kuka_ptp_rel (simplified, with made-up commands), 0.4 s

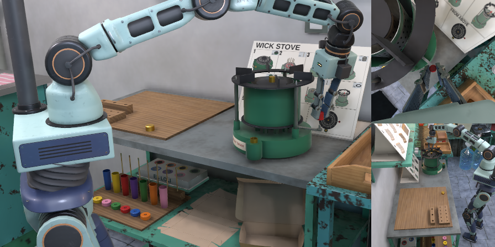R joints 7 66 -7 39 24 81 -112, 701 -28 991, -3 30 -95, 99 12 0, 20. Torso joints 426. Base. Camera -43 -1182 1408, 27 91 -31, 95 -30 -5

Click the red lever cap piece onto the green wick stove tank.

PTP_REL {A1 0.11, A2 0.81, A3 0.11, A4 -0.25, A5 -0.02, A6 -0.52, A7 -0.19}
GRIP(0.0)
